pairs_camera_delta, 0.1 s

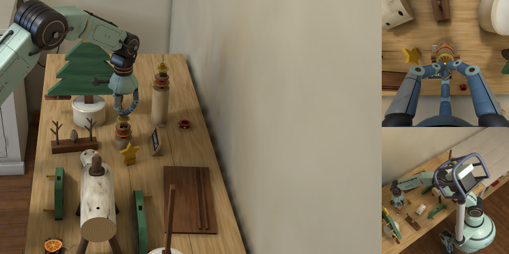R -223 -52 1827, -7 81 58, 36 -52 78, 5, tips 0 -10 146, 10 5 146, -9 5 146. Base. Camera 1147, 8 -82 -57

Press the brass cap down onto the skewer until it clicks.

position x=-1 y=+7 z=+4 rotation rx=-0.5 ry=-0.3 rz=+0.2 grip=-5 thumb thumb_x=+0 thumb_y=+1 thumb_z=+0 index index_x=-3 index_y=-2 index_z=-1 middle middle_x=+4 middle_y=-3 middle_z=-1 | base forward=+0 left=+0 turn_left=+0.0
